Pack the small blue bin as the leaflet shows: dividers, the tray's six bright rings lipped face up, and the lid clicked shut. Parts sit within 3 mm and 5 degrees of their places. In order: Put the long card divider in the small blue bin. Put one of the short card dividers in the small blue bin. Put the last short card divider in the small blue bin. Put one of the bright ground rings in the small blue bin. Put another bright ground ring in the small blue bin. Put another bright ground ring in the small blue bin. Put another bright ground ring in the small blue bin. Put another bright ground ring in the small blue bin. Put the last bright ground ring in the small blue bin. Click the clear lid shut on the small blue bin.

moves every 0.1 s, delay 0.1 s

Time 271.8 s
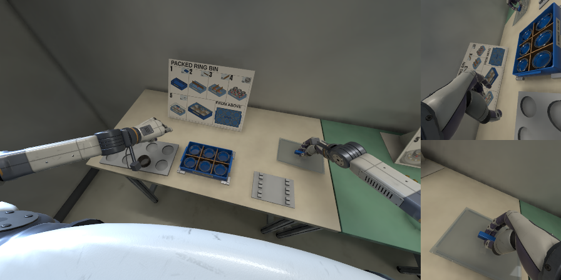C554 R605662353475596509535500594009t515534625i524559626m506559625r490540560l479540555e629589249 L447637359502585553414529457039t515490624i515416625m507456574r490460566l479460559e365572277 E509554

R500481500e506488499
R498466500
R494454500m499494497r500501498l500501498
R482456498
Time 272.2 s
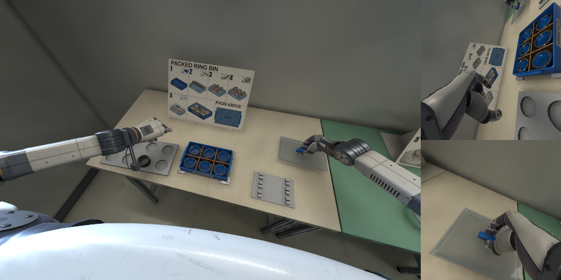C555 R605656352476597509535500594009t515534625i524559626m506559626r490541558l478541553e631586248 L447637359502585553414528457039t515490624i515416625m507456574r490460566l479460559e365572277 E509554

R464470497499499501500
R450486495t502513496r499502499
R444495496499499501500
R442499495499499501500
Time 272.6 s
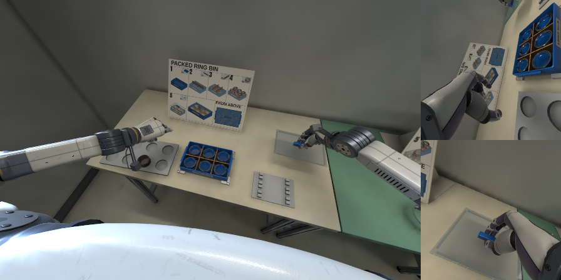C554 R593643351475596508534501594009t515534625i524559626m506559625r490542556l478542551e631584249 L447637359502585553414528457039t515490624i515416625m507456574r490460566l479460559e365572277 E509554

R442500495499499501500e486519519
R443500494499499501500e484519520
R443499495499499501500e480521522
R443499495499499501500e477523522
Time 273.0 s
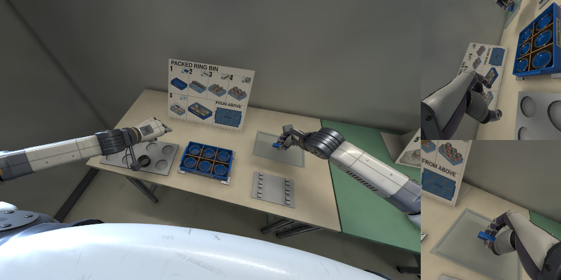C554 R569642349474596507533502594009t515534625i524559626m506559625r489543556l478542551e625592256 L447637359502585553414528457039t515490624i515416625m507456574r490460566l479460559e365572277 E509554

R442500494499499501500e474523524
R442500494499499501500
R442500494
R442500495499499501500
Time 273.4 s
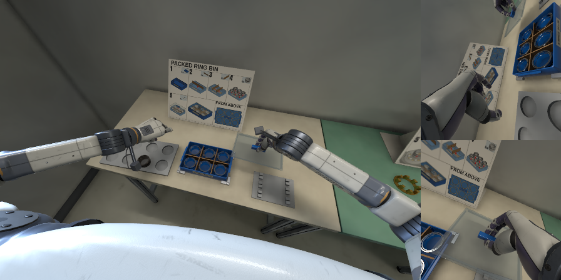C555 R546643347472596506532504595009t515534625i524559626m506559625r489543556l478542551e615601266 L447637359502585553414528457039t515490624i515416625m507456574r490460566l479460559e365572277 E509554

R443500495
R442500494499498501500e461516524
R443500494e460513523
R443499494500499501500e457512522
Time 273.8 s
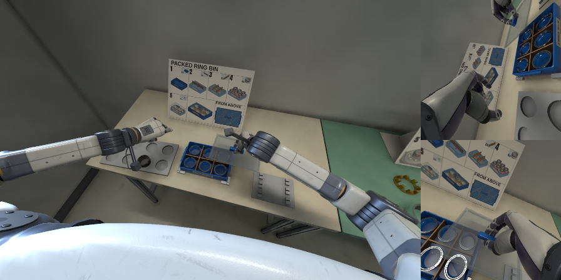C555 R523643344471596504531505595009t515534625i524559626m506559625r489543556l478542551e599610275 L447637359502585553414528457039t515490624i515416625m507456574r490460566l479460559e365572277 E509554

R444499495e455511519
R450501495499499501500e459509516
R461504496e467507510
R476506497e479505505
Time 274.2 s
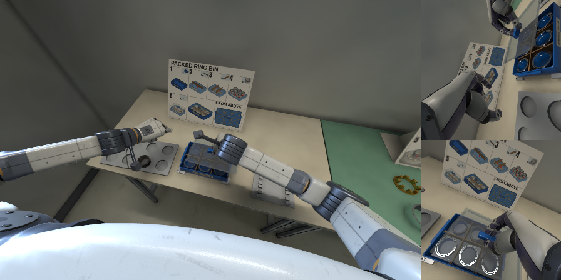C554 R500643342470595503529506595009t515534625i524559626m506559625r489543556l478542551e582614283 L447637359502585553414528457039t515490624i515416625m507456574r490460566l479460559e365572277 E509554

R489504499
R498502500
hold
hold
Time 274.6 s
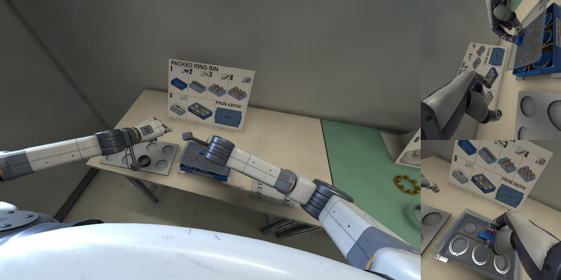C554 R494644342470595503529507595009t515534625i524559626m506559625r489543556l478542551e576616285 L447637359502585553414528457039t515490624i515416625m507456574r490460566l479460559e365572277 E509554

hold
hold
hold
R499507500502499501500
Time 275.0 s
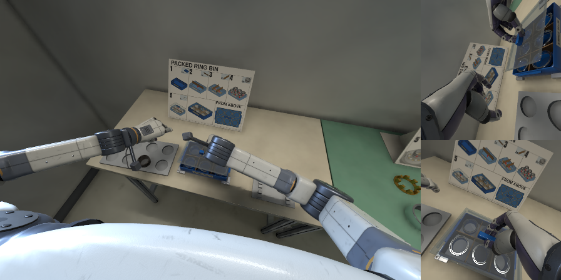C555 R494644342470595503529507595009t515534625i524559626m506559625r489543556l478542551e576616285 L447637359502585553414529457039t515490624i515416625m507456574r490460566l479460559e365572277 E509554

R498513500503498501500
R499515500
R500511500
R500508500
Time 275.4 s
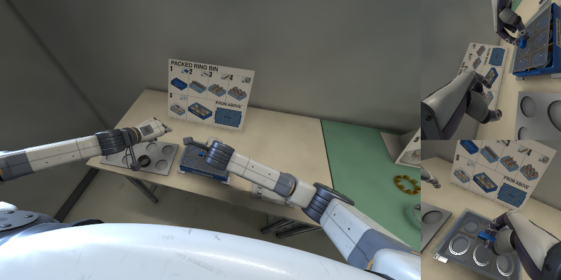C554 R493649342469595504527504596009t515534625i524559626m506559625r489543556l478542551e577617283 L447637359502585553414528457039t515490624i515416625m507456574r490460566l479460559e365572277 E509554

R500506500
R502503500t502513496m500495498
R504501499
R504500499
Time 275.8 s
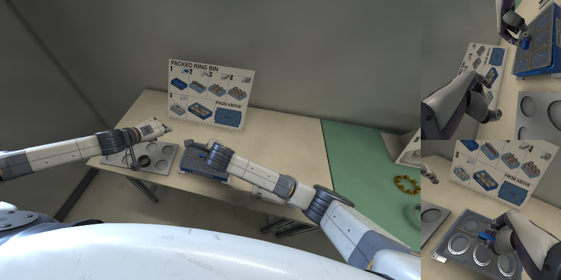C555 R494651342469595504527504596009t515534625i524558626m506559625r489543556l478542551e577618282 L447637359502585553414529457039t515490624i515416625m507456574r490460566l479460559e365572277 E509554

R504500499
R503501500500500499500
R502502500499500498500
R501503501499500497500
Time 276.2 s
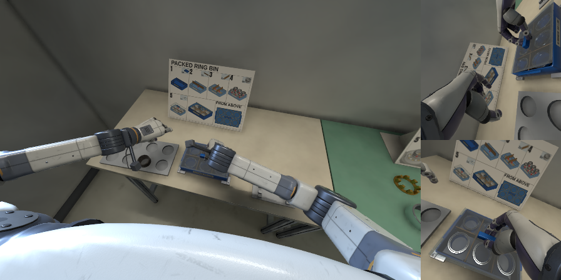C554 R494651341469595504527504596009t515534625i524558626m506559625r489543556l478542551e578618281 L447637359502585553414529457039t515490624i515416625m507456574r490460566l479460559e365572277 E509554

R501503501499501497500
R501502503
R501502505
R501502505500500499500 L500500501
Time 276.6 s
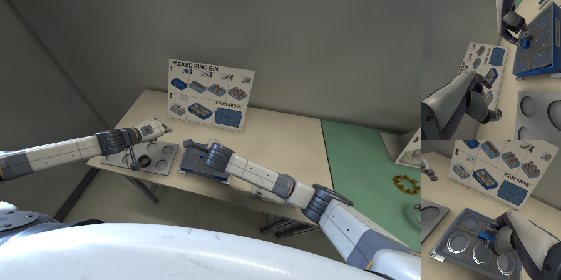C554 R494652342472596504527504596009t515534625i524558626m506559625r489543556l478542551e577618283 L447637359502585553414529457039t515490624i515416625m507456574r490460566l479460559e365572277 E509554

R501502504
R501503503501500499500
R501504502503500499500
R501504501504500499500
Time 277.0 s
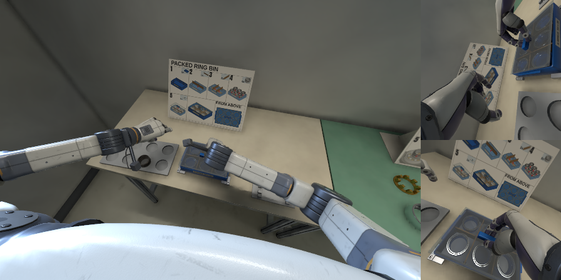C554 R494652343472596505527503596009t515533625i524558626m506558625r489543556l478542551e576617283 L447637359502585553414529457039t515490624i515416625m507456574r490460566l479460559e365572277 E509554

R501505500503500498500
R501505500502501499500
R501505499
Re501499501
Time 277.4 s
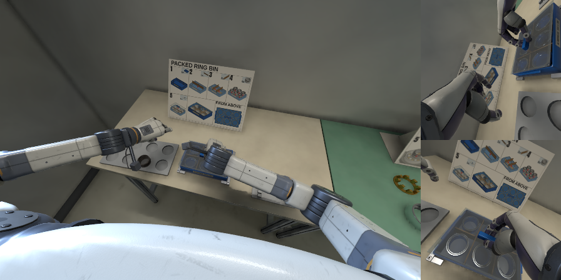C554 R494652343473596509528499596009t516534625i524558626m506558625r489543556l478542551e576618282 L447637359502585553414529457039t515490624i515416625m507456574r490460566l479460559e365572277 E509554

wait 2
R501504500
R501503500
R501501500
R501499500
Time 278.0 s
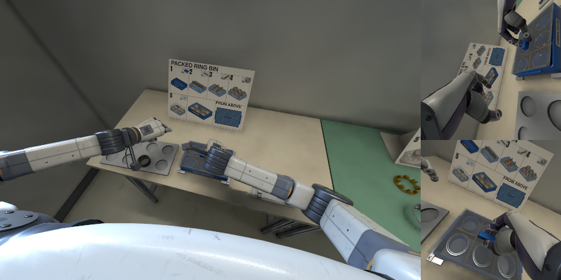C554 R494652342473596509528499596009t516534624i524558626m506559625r489543556l478542551e577617283 L447637359502585553414529457039t515490624i515416625m507456574r490460566l479460559e365572277 E509554

R500497500
hold
hold
hold
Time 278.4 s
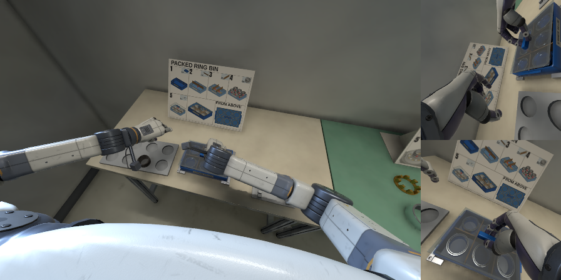C555 R494651342473596509528499596009t515534624i524559626m506559625r489543556l478542551e577617283 L447637359502585553414529457039t515490624i515416625m507456574r490460566l479460559e365572277 E509554

R500493500499500501500
R500487500498499502500
R499484501497499503500
R499486500497500503500
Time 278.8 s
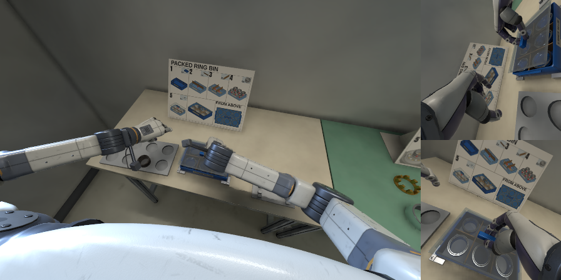C555 R494648342472596507527501596009t515534624i524559626m506559625r489543556l478542551e577617283 L447637359502585553414529457039t515490624i515416625m507456574r490460566l479460559e365572277 E509554

R499490500
R499495500
hold
R500499500
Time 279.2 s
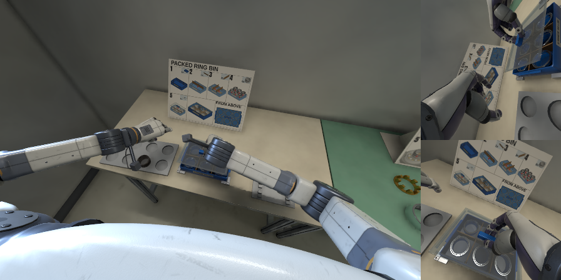C554 R493644342470595505527504596009t515534624i524559626m506559625r489543556l478542551e577616284 L447637359502585553414528457039t515490624i515416625m507456574r490460566l479460559e365572277 E509554

hold
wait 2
R500506499501500499500
R500511498502501497500
R500510498
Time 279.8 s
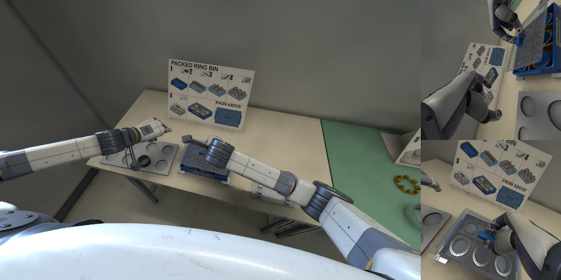C555 R493646342471595506527503596009t515534624i524559626m506559625r489543556l478542551e577616284 L447637359502585553414528457039t515490624i515416625m507456574r490460566l479460559e365572277 E509554

R499505499
R499505500
R500507499
R500508499
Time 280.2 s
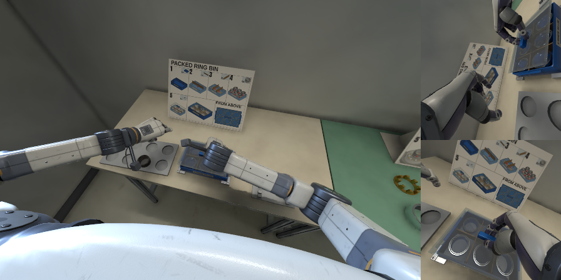C554 R493649342472596507528501596009t515534624i524559626m506559625r489543556l478542551e576617283 L447637359502585553414529457039t515490624i515416625m507456574r490460566l479460559e365572277 E509554

R501506500e502499500
R502503500
R504501500
R504500499
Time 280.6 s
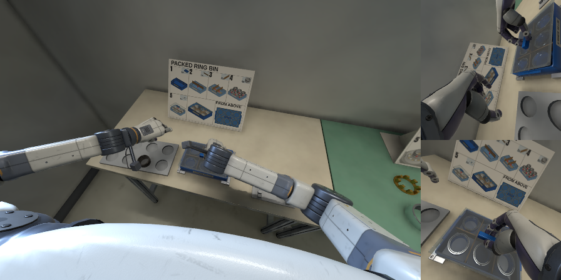C555 R494651342472596507528501596009t515534624i524559626m506559625r489543556l478542551e576617282 L447637359502585553414528457039t515490624i515416625m507456574r490460566l479460559e365572277 E509554

R503500499
R501501499500500499500
R500502500499500498500
R500502500499500497500
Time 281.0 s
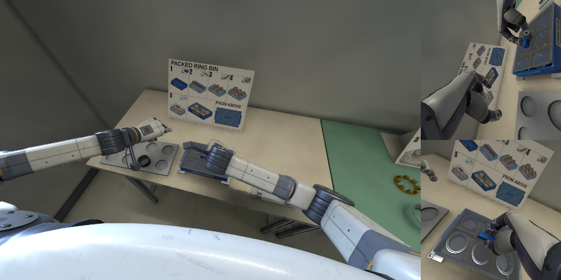C554 R494651341473596507528501596009t515534624i524559626m506559625r489543556l478542551e577617282 L447637359502585553414529457039t515490624i515416625m507456574r490460566l479460559e365572277 E509554

R499502501499500497500
R500501502
R500500504t500512496m500495498
R500500504
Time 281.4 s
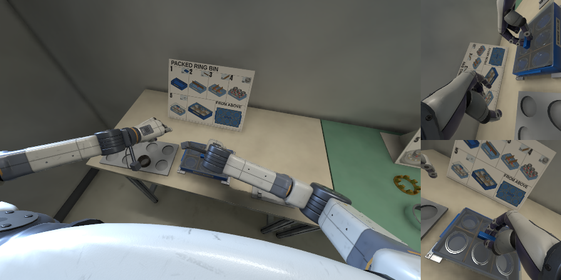C555 R494652342476597506528502596009t515534624i524559626m506559625r489543556l478542551e576617283 L447637359502585553414529457039t515490624i515416625m507456574r490460566l479460559e365572277 E509554

R499500503
R499500501502500499500
R499501499503500499500
R500502498504500499500
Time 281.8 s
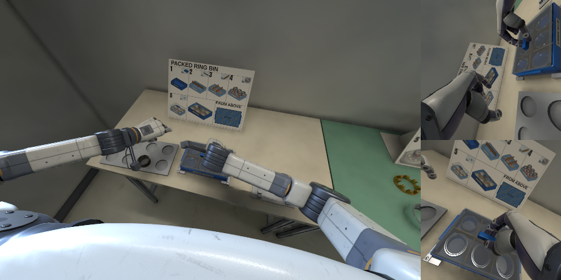C554 R494652343477597507528500596009t515534624i524558626m506559625r489543556l478542551e575617283 L447637359502585553414528457039t515490624i515416625m507456574r490460566l479460559e365572277 E509554

R500502499
R500501499502500500500
R499500498
hold
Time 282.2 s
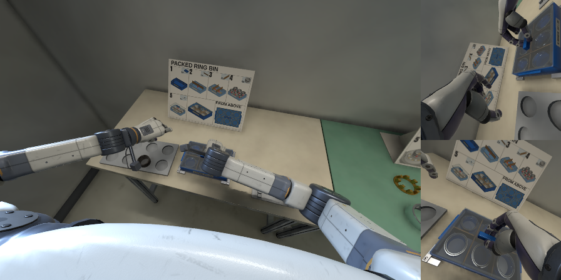C554 R494653342477597511528496596009t515534624i524558626m506559625r489543556l478542551e575618283 L447637359502585553414529457039t515490624i515416625m507456574r490460566l479460559e365572277 E509554

hold
hold
R499503499t502512496i499492497
R499506499
R500509499
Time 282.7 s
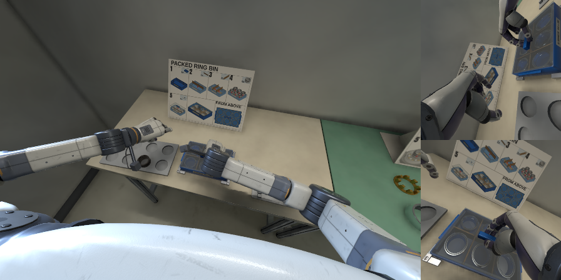C554 R494653342477597511528496596009t515535624i524558626m506559625r489543556l478542551e575618282 L447637359502585553414528457039t515490624i515416625m507456574r490460566l479460559e365572277 E509554

R500511499
R500513499
R500515499499500499500
R500516499i498494498
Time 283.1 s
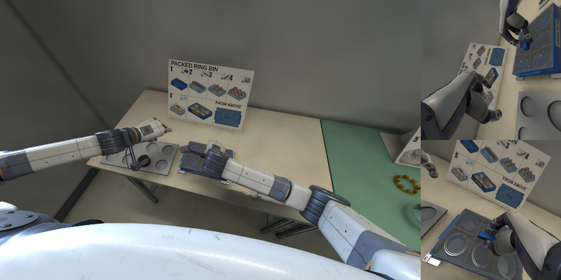C554 R494654343477596512528495596009t515534624i524558625m506559624r489543556l478542551e575618282 L447637360502585553414529458039t515490624i515416625m507456574r490460566l479460559e364572278 E509554

R500516498
hold
hold
R500511499e500500500
R500507499e500499502
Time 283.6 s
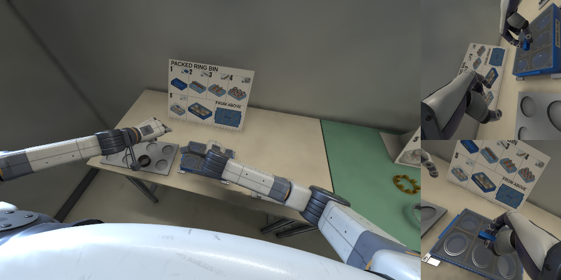C554 R494654343477596513528494596009t515535624i523559625m506559624r489543556l478542551e575618282 L447637360502585553414529458039t515490624i515416625m507456574r490460566l479460559e364572278 E509554

R500503499
R500500499
R500498499
R500497499
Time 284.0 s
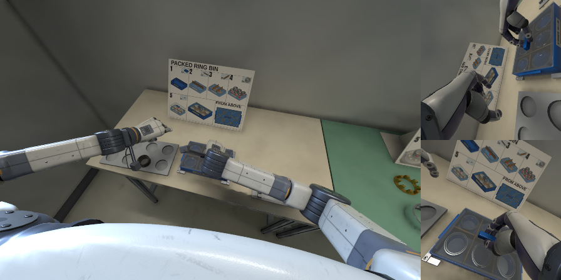C555 R494653342477597511528495596009t515535624i523559626m506560625r489543556l478542551e576618282 L447637359502585553414528457039t515490624i515416625m507456574r490460566l479460559e365572277 E509554

R500497499m500493497
hold
hold
R500499499
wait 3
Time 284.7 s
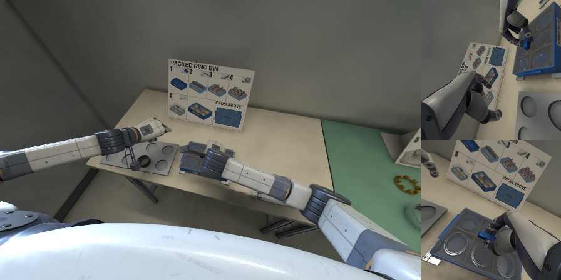C555 R494653342477597511528496596010t515535624i524559626m507560625r489543556l478542551e575618282 L447637359502585553414528457039t515490624i515416625m507456574r490460566l479460559e365572277 E509554

Rt501507498i500496498m499496498
Rt500501500i500499500m500499500
Rt500498500i500502500m500502500
Rt500496500i499504500m500504500
R500500500
Rt500498500m500502500
Rt500499500i500502500m500501500r500499502l500499501
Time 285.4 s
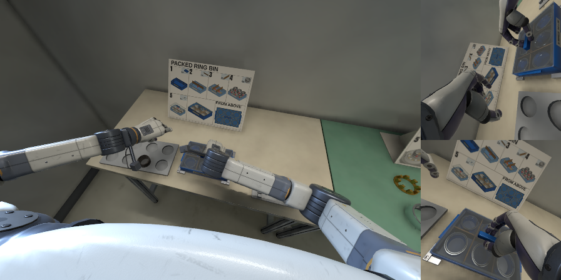C554 R494653342477597511528496596017t515531624i523563626m507564625r489543556l478542551e576618283 L447637359502585553414529457039t515490624i515416625m507456574r490460566l479460559e365572277 E509554

Rt500499500r500498506l501498505
R500496500t500492500i501507500m500507500r500499504l500499504
R500483500r501497504l500499503
R503471501501500499500t500491500i500508500m500508500r501498504l501498503
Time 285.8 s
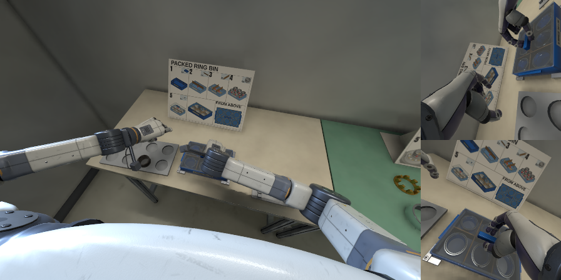C554 R494652342477597511528496596025t515527624i524568626m507568625r490541560l478540555e575618283 L447637359502585553414528457039t515490624i515416625m507456574r490460566l479460559e365572277 E509554

R513466503505499498500t500484500i500515500m500515500l501499503
R524468506510498497500r500500502e525488504
R535475509515496495500r500500502l500500502e536486498
R541481510517495494500t500497500e542486491
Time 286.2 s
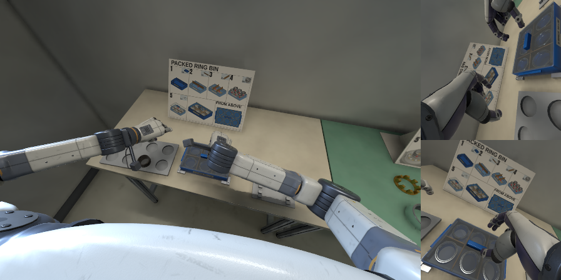C554 R501638344480596520526486595056t515511624i524583626m507583626r491539564l479539558e580614285 L447637359502585553414529457039t515490624i515416625m507456574r490460566l479460559e365572277 E509554

R542483510518495494500r500501501l500500501e544486486
R541483510518496495500r499501501e542485483
R541484511518496495500e541484481
R538486510516496495500
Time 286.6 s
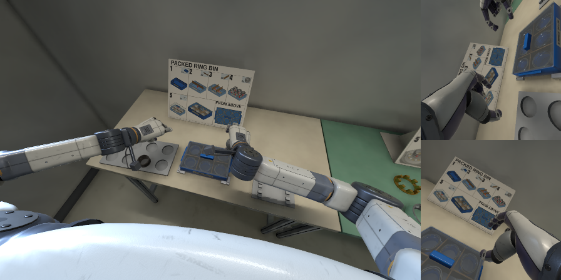C554 R518631349486589543518460590059t515510624i524584626m507584626r490540566l478539559e597608280 L447637359502585553414529457039t515490624i515416625m507456574r490460566l479460559e365572277 E509554

R530489508513497496500
R520493505509498497500
R509497503
hold
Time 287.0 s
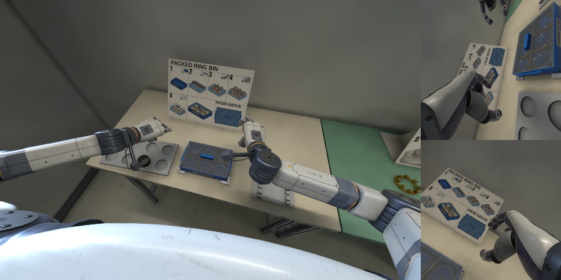C554 R529626353489582556512445583059t515510624i524584626m507584626r490540566l478539559e609603273 L447637359502585553414529457039t515490624i515416625m507456574r490460566l479460559e364572277 E509554

hold
R500500500
hold
hold
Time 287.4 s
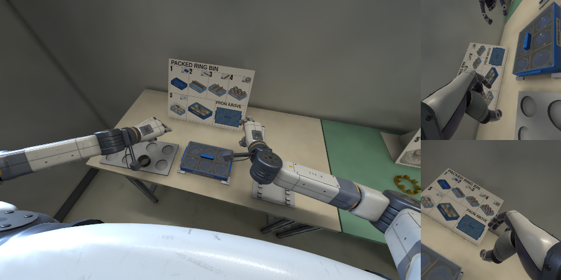C555 R529626353489582556512445583059t515510624i524584626m507584626r490540566l478539559e609603273 L447637359502585553414529457039t515490624i515416625m507456574r490460566l479460559e365572277 E509554

hold
hold
hold
hold
